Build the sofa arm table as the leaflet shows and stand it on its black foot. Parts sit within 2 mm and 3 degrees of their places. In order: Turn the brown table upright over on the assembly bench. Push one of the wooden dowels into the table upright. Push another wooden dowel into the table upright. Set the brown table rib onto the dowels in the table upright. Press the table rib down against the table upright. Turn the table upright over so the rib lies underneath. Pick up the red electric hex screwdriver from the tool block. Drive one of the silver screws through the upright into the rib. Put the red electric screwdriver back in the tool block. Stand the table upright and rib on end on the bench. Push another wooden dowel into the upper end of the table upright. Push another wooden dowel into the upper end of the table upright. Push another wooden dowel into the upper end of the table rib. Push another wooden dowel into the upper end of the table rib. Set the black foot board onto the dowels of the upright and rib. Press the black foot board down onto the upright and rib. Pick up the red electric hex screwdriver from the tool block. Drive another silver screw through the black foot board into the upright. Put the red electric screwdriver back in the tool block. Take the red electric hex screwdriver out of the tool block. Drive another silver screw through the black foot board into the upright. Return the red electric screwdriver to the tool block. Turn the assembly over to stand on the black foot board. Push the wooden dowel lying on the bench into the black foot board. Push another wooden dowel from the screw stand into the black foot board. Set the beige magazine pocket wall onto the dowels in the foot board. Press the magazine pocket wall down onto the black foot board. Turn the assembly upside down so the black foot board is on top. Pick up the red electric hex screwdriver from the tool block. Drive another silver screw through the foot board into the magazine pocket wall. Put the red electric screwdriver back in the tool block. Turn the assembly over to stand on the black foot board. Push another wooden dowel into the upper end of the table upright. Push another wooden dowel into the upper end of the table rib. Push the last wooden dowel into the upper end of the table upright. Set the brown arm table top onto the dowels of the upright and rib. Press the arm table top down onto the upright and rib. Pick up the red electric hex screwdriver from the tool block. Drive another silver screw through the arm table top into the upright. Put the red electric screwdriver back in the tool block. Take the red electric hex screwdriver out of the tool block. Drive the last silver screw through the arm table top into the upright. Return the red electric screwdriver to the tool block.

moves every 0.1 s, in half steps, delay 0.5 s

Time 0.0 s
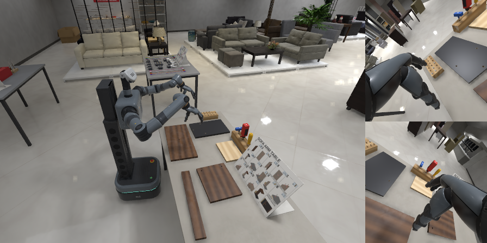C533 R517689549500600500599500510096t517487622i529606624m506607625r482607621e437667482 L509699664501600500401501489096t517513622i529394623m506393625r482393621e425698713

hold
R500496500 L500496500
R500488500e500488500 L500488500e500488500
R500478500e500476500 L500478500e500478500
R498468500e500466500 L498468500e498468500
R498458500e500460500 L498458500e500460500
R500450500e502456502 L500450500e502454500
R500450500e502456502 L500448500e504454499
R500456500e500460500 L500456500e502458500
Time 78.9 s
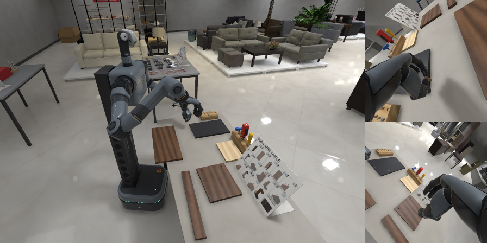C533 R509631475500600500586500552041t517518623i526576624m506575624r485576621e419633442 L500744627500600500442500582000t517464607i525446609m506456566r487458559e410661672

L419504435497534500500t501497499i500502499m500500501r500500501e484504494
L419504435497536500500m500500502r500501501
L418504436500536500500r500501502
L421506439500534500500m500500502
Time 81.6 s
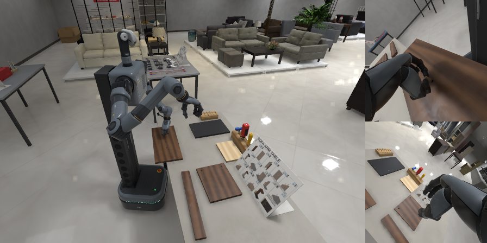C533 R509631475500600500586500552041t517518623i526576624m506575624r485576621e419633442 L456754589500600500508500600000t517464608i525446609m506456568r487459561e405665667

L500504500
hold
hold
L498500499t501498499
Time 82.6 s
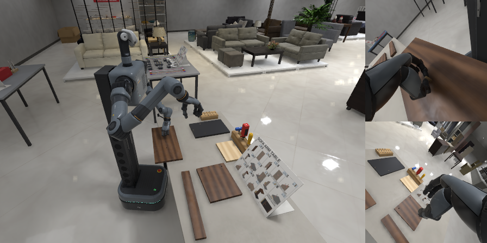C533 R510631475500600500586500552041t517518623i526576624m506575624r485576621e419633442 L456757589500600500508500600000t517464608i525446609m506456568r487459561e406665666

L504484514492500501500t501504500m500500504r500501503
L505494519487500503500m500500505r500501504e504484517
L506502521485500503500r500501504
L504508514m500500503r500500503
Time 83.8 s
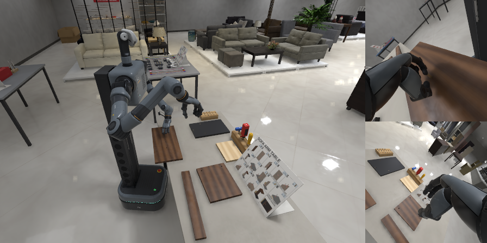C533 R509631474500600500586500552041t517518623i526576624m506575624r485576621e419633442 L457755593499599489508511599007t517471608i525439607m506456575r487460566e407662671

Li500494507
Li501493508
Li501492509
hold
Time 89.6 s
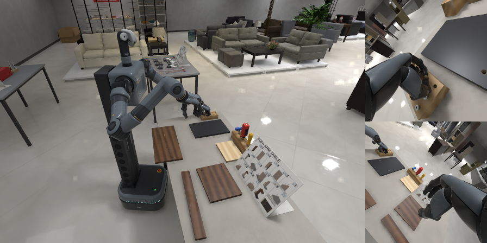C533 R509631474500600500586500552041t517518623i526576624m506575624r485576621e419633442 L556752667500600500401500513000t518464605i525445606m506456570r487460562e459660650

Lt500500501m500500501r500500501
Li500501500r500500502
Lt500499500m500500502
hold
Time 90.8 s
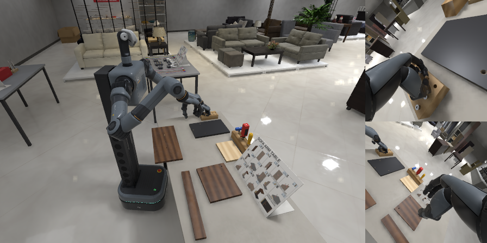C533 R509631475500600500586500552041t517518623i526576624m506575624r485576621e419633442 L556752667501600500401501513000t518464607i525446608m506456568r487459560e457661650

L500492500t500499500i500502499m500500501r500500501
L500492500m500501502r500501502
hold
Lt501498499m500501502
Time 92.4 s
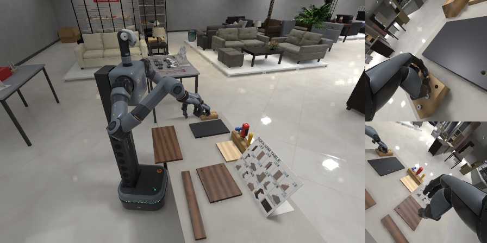C533 R510631475500600500586500552041t517518623i526576624m506575624r485576621e419633442 L556751667500600500401500513000t518464607i525446608m506456568r487459561e456661652

Li500498500
Lt500503500i500497500
Lt500503500i500497500
Lt500506501i500494501m500500501r500500501
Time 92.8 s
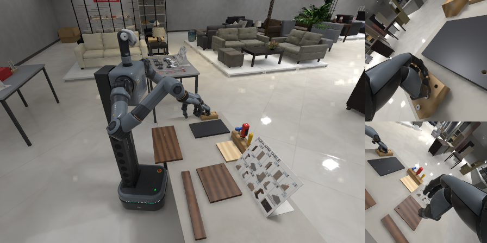C533 R509631475500600500586500552041t517518623i526576624m506575624r485576621e419633442 L556752667501600500401501513000t518464607i525446608m506456568r487459561e457661651

Lt500507501i500494501m500500504r500501503
Lt500507501i501494501m500500505r500501504
Lt499506501r500501504
Lt499505501m500500503r500500503
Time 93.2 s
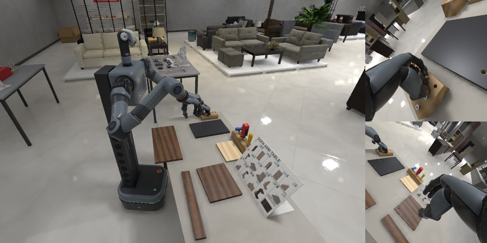C533 R509631475500600500586500552041t517518623i526576624m506575624r485576621e419633442 L556752667500600500401500513000t518465607i525444608m506456568r487459561e457661651

hold
Lr500500501
Lt498502501
hold
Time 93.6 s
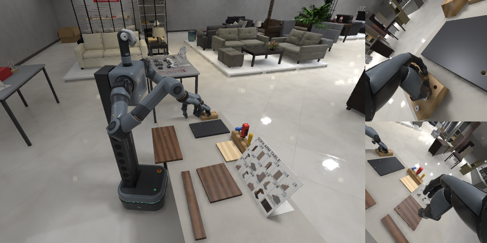C533 R509631474500600500586500551041t517518623i526576624m506575624r485576621e419633442 L556752666500600500401500513006t518470607i525438609m506456573r487460564e457661650

L497502500t498501501
L496504499t499500500
Lt500499499i500502499m500500499
Lt501498499i500504499m500500497r500500497
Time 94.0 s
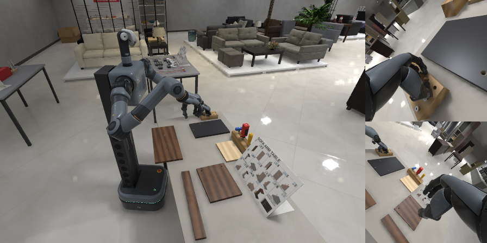C533 R509631474500600500586500551041t517518623i526576624m506575624r485576621e419633442 L556752666500600500401500513009t518472607i525437609m506456575r487460566e457661650

Lt500498499
Lt500498500m500500497r500500497
Lt500498500i500502500m500500497r500500497
Lt500498500m500500497r500500497
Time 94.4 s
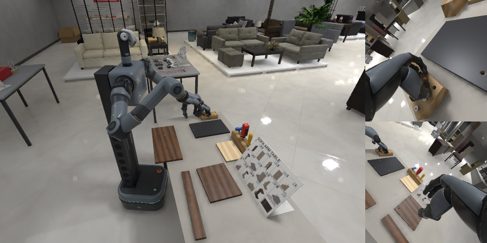C533 R509631474500600500586500552041t517518623i526576624m506575624r485576621e419633442 L556752666500600500401500513008t517471607i525436609m506456575r487460566e457661651

Lt500498500i500502500m500500497
Lt500498500i500502500m500500497r500500497
Lt500498500i500502500m500500497r500499498
Lt500498500i500502500r500499498
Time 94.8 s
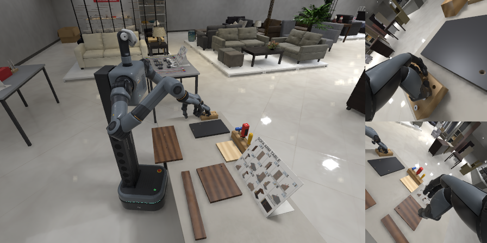C533 R509631475500600500586500552041t517518623i526576624m506575624r485576621e419633442 L555752666500600500401500513005t518469606i525440607m506456571r487460563e457661651

Lt500498500i500502500m500499498r500499499
Lt500498500r500499499
Lm500499500r500499500
Li500500501m500500502r500500501
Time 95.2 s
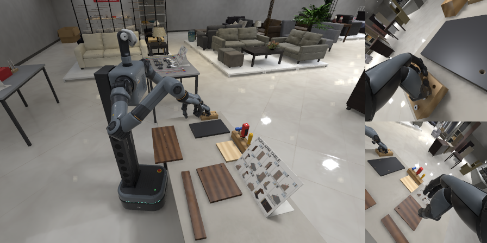C533 R509631475500600500586500552041t517518623i526576624m506575624r485576621e419633442 L555752666500600500401500513001t518467606i525443607m506456567r487460560e457661651

Li500501501r500500502
Lm500501502r500501502
Li500501500
L500500500t500498500i500501500
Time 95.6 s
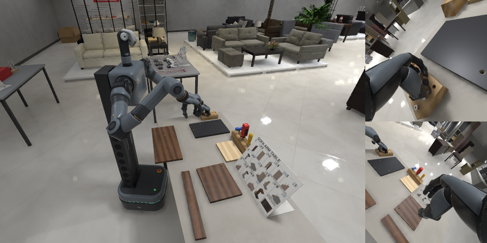C533 R509631475500600500586500552041t517518623i526576624m506575624r485576621e419633442 L555752666500600500401500513000t518465606i525444607m506455565r487458558e457661651

L500496500i500502500
L500492500
L500490500
Lt500498500
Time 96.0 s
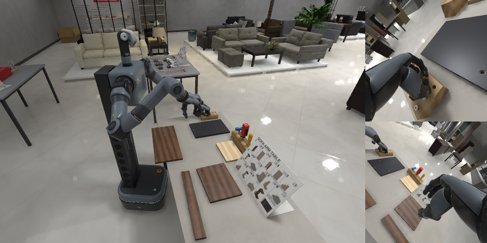C533 R509631475500600500586500552041t517518623i526576624m506575624r485576621e419633442 L555752666501600500401501513000t518465606i525445608m506456567r487459560e457661651

Lm500500501
hold
hold
hold
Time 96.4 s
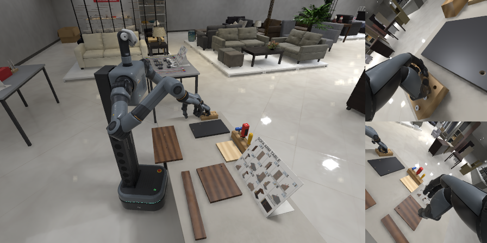C533 R510631475500600500586500552041t517518623i526576624m506575624r485576621e419633442 L555751666501600500401500513000t518465607i525445609m506456568r487459560e456661651

hold
hold
hold
hold
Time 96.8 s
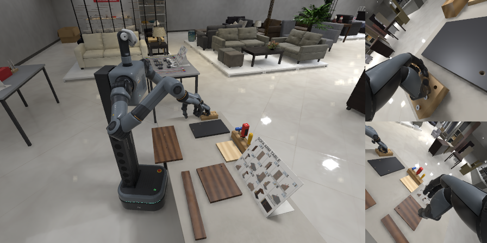C533 R509631475500600500586500552041t517518623i526576624m506575624r485576621e419633442 L555751666500600500401500513000t517465607i525445609m506456568r487459560e455661652

L500504500
L500508500
L500506500
L500504500
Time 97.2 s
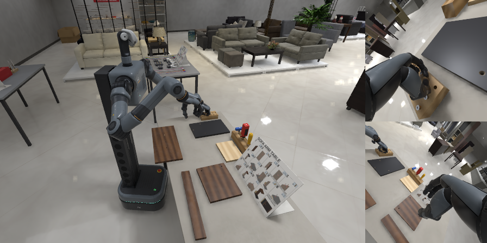C533 R509631475500600500586500552041t517518623i526576624m506575624r485576621e419633442 L555751666500600500401500513000t517465607i525445609m506456569r487459560e455661652

Lt500499500i500501500
L500502500t500501500i500499500
Lt500502500i500498500
Lt500503500i500497500
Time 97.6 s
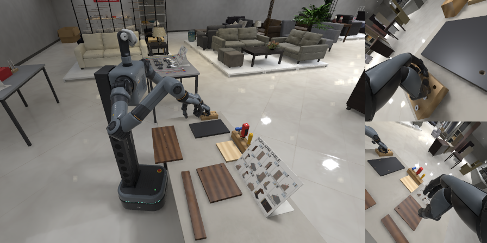C533 R509631475500600500586500552041t517518623i526576624m506575624r485576621e419633442 L555752666500600500401500513000t517465607i525445609m506456569r487459560e456661651

Lt500503500i500497500
Lt500505500i501493500m500500501r500500501
Lt500506501i501493501m500500503r500501503
Li501493501m500500505r500501505
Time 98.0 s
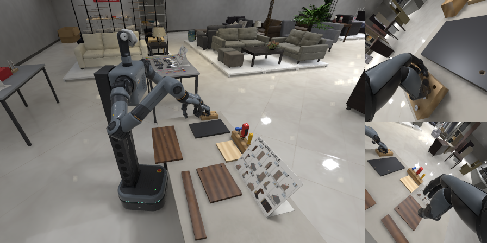C533 R509631475500600500586500552041t517518623i526576624m506575624r485576621e419633442 L555752666501600500401501513000t517465607i525445609m506456569r487459560e456661651

Lt500504501
Lt500500501i500498501m500500504r500500504
Lt500499500i500502500m500500501r500500501
Lt500496499i500504499m500500498r500499498
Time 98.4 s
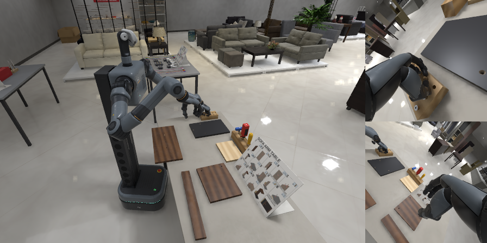C533 R509631475500600500586500552041t517518623i526576624m506575624r485576621e419633442 L555752666500600500401500513004t517469607i525440608m506456569r487459561e456661651

Lr500500497
Li500503499m500500497r500500497
L502500501m500500497r500500497
L502500504m500500497r500500497
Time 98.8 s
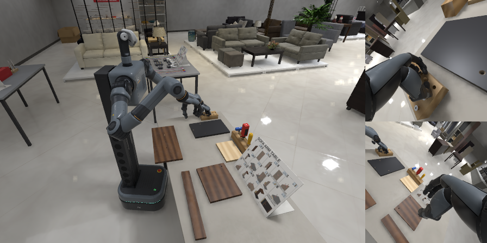C533 R509631474500600500586500552041t517518623i526576624m506575624r485576621e419633442 L555752666501600500401501513009t518472607i526436609m506456574r487460566e456661651

L502502504m500500497r500499498
Lt499502501i500497501m500500505r500500505
Lt499503502i500497502
Lt499499502i500501502
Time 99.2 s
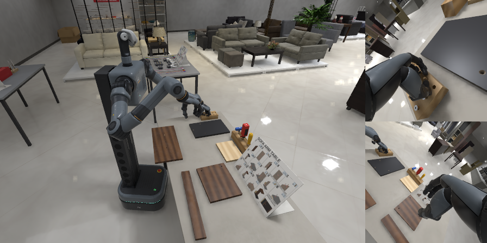C533 R509631475500600500586500552041t517518623i526576624m506575624r485576621e419633442 L555752666500600500401500513003t518468606i525440607m506456571r487460563e457661651

Lt499496501i499503501
Li500504500
Lt500496500i500505500
Lt500497500i499505500
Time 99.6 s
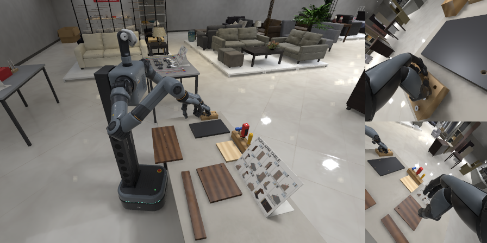C533 R509631474500600500586500552041t517518623i526576624m506575624r485576621e419633442 L556752667501600500401501513004t518468607i525439608m506457573r487460565e458660650

Lt500502500
Lt500500499i500500499
Lt501498498i500502498m500500497r500500498
Lr500500497
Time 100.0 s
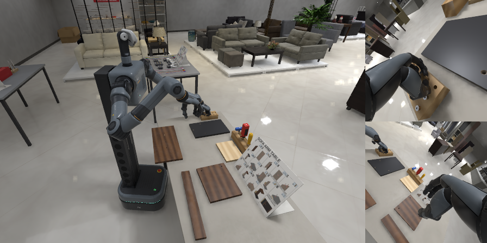C533 R509631474500600500586500552041t517518623i526576624m506575624r485576621e419633442 L556752667501600500401501513000t517465607i525443609m506456575r487459567e458660650

Lt501496499m500500497
Lm500500497r500500497
Lm500500497r500500497
Lm500500497
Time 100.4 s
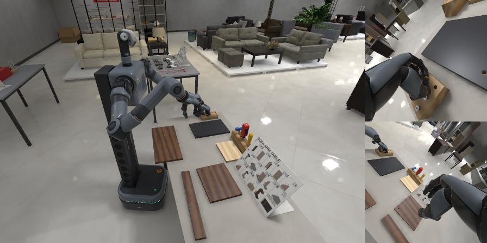C533 R509631474500600500586500552041t517518623i526576624m506575624r485576621e419633442 L556752667501600500401501513000t517465607i525445608m506456574r487459566e458660650

Lm500500497r500500497
hold
Lm500500497r500499498
hold
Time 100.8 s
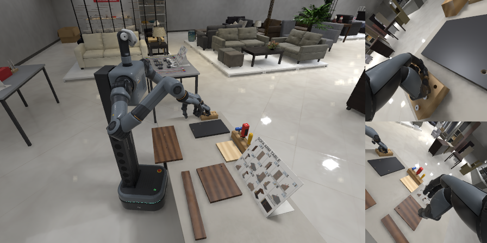C533 R509631475500600500586500552041t517518623i526576624m506575624r485576621e419633442 L556752667501600500401501513000t517464606i525445608m506456571r487459563e458660650

hold
hold
hold
hold
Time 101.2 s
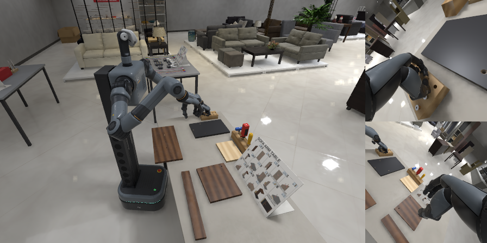C533 R509631475500600500586500552041t517518623i526576624m506575624r485576621e419633442 L556752667500600500401500513000t517464607i525445608m506456567r487459560e458660650

L500500500
L500496500
L500492500t500498500i500502500m500499500r500499499
L501490498t500499500i500501500m500500501r500499500
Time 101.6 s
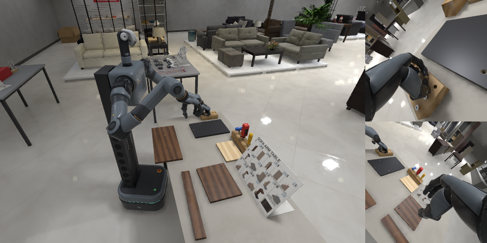C533 R509631475500600500586500552041t517518623i526576624m506575624r485576621e419633442 L556752667500600500401500513000t517464607i525445608m506456565r487458559e458660650

Lm500500502r500500501
Lt500498499i500502499r500501502
Lm500500502
L500500500
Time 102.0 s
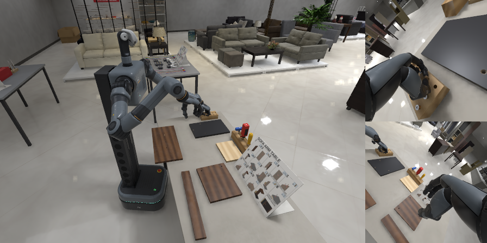C533 R510631475500600500586500552041t517518623i526576624m506575624r485576621e419633442 L556752667500600500401500513000t517464607i525445608m506456565r487458559e457661651

hold
L500494500
L500488500
L500482500
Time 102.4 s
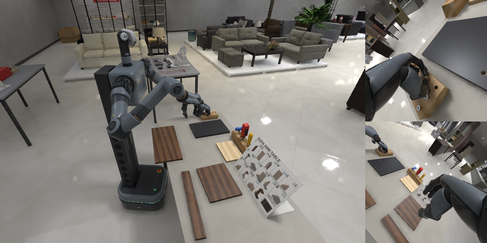C533 R509631475500600500586500552041t517518623i526576624m506575624r485576621e419633442 L556751667500600500401500513000t517464607i525445608m506456567r487459560e456661652

L497478500
L500468500
L494464495499502502500
L471478463499512502500
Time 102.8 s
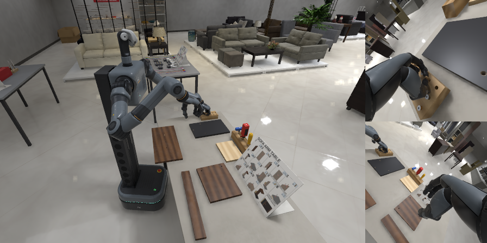C533 R510631475500600500586500552041t517518623i526576624m506575624r485576621e419633442 L556750667500600500401500513000t516464607i525445608m506456568r487459560e456661652

L444498433500522500500
L433506418500528500500
L431506414497528500500t501498499
L434506414497528500500i500502499
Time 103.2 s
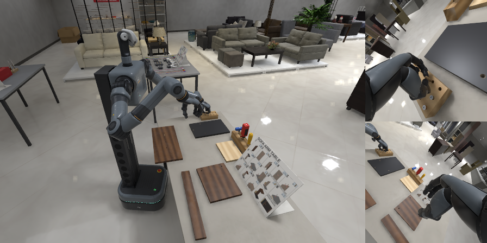C533 R510631475500600500586500552041t517518623i526576624m506575624r485576621e419633442 L556744667500600500401500513000t516464607i525446608m506456568r487459560e452662655

L433508415500530500500t502497499i500503499m500500499
L434508417500528500500m500500498r500499499
L431508414499528502500r500499498
L433506415499528502500t501496499m500500498
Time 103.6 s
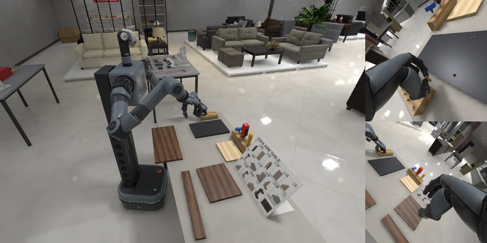C533 R509631475500600500586500552041t517518623i526576624m506575624r485576621e419633442 L544743653500600500404500529000t516464607i525446608m506456568r487459560e439665660

L434506417497528500500
L433506415497528500500
L434506417499528502500
L434506417500530500500t501498499i500502499m500500501
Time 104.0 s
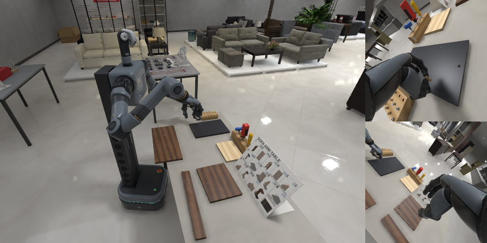C533 R510631475500600500586500552041t517518623i526576624m506575624r485576621e419633442 L528744631500600501414500551000t517464607i525446608m506456567r487458559e425668662

L433506418500528500500t500498499m500500502r500501501
L434504417499528502500i500501500r500501502
L434504417499528502500m500500502
L434506417499528502500t500499500i500501500
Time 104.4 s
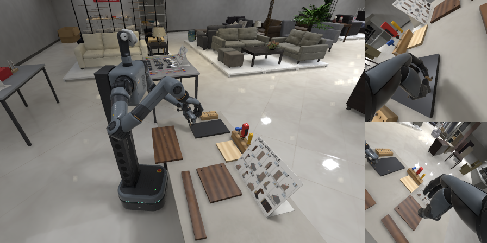C533 R509631475500600500586500552041t517518623i526576624m506575624r485576621e419633442 L515746615501600500425500566000t517464607i525446609m506456565r487458558e420669662

L433506415499528502500t500498500i500502500
L434504417498528499500i500502499m500500499r500500499
L436504418498528499500t501497499i500503499m500500498
L433506418500528500500t500499500i500501500r500499499
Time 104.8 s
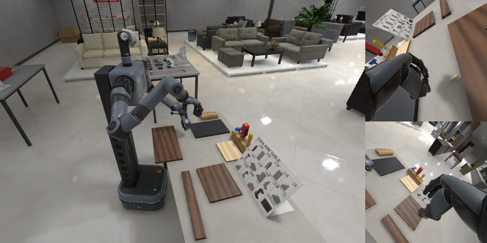C533 R509631475500600500586500552041t517518623i526576624m506575624r485576621e419633442 L501747597500600500441500581000t517462607i524448608m506456567r487459560e416670660

L434504417500528500500i500501500m500499500
L452504439500520500500m500500501r500500501
L481502476i500502499m500500502
L497500497499502502500t501498499
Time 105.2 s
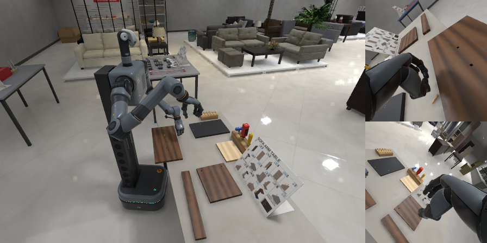C533 R509631475500600500586500552041t517518623i526576624m506575624r485576621e419633442 L486748578500600500460500592000t517461607i524449608m506456568r487459560e415672656

Lr500500501
hold
hold
L502456501
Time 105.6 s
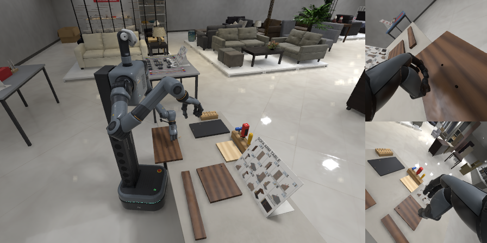C533 R509631474500600500586500552041t517518623i526576624m506575624r485576621e419633442 L474750563501600500476500597000t517461607i524449608m506456567r487458560e415675651

L503414505t500501500i500498500m500500502r500501501
L505400512t500506500i501492500m500500504r500501504
L509400518t500509501i501488501m500500506r500501505
L515402523t500509501r500501505
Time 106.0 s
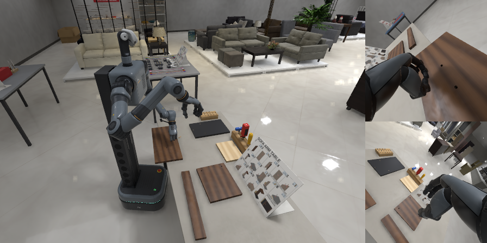C533 R510631475500600500586500552041t517518623i526576624m506575624r485576621e419633442 L474749563500600500477500597000t517461607i524449608m506456568r487458561e416675651

L517404527
L518404528i500498500r500500501e517482527
L518406528t500501500e518484523
L518406531
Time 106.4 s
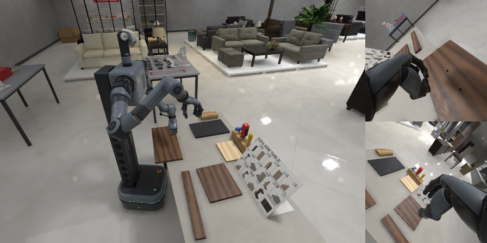C533 R509631475500600500586500552041t517518623i526576624m506575624r485576621e419633442 L475729565501600500476500597000t517465607i525443608m506456572r487460564e416672657

L517412530
L512446517
hold
hold
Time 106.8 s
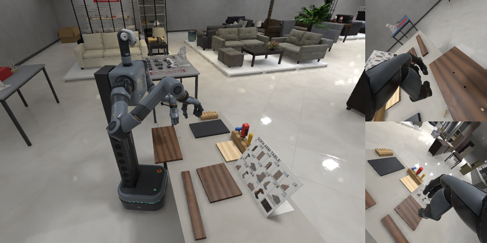C533 R510631475500600500586500552041t517518623i526576624m506575624r485576621e419633442 L479710570501600500477501597008t517471608i525437609m506456575r487460567e418669662

L498500499
B499500500
B493500498
B481500493
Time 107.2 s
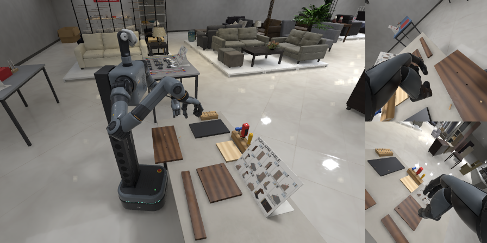C533 R509631475500600500586500552041t517518623i526576624m506575624r485576621e419633442 L481696575500600500477500597008t517471608i525437609m506456575r487460567e423665667

B468500488
B456501484
B447501481
B441501480
